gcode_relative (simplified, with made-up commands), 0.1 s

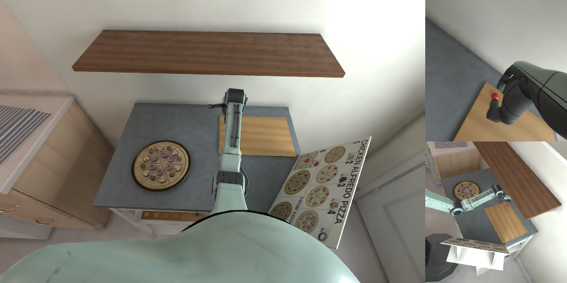R 744 269 56, -1 0 -100, 91 41 -1, 18, tips 22 31 129, 23 82 130, 8 52 89, -13 49 80. Base. Head 26 54. Camera 96 32 772, 53 26 -81, 44 -90 0

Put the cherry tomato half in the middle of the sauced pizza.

G91 G1 X7.2 Y-4.0 Z-2.4 A0.0 B0.0 C0.0 S17.7
